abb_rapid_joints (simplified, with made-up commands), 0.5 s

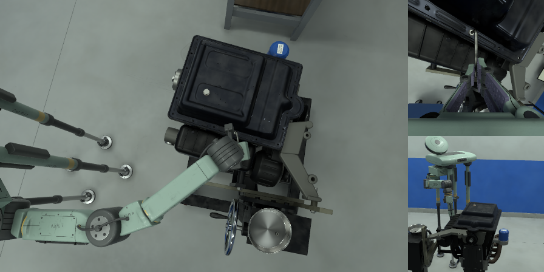R joints -49 105 -89 43 -83 85 -62, 458 707 978, 4 30 -95, 42 86 29, 4. Torso joints 617. Camera 476 552 1885, -14 9 -99, 56 83 0
MoveAbsJ [-48.5,105.4,-89.1,42.8,-83.2,84.8,-62.2], v10, fine, tool0;
g_MoveTo 3.7;
Set_torso [616.8];

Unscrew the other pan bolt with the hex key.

MoveAbsJ [-49.4,104.8,-89.3,40.7,-84.3,82.5,-66.8], v20, fine, tool0;
g_MoveTo 0.0;
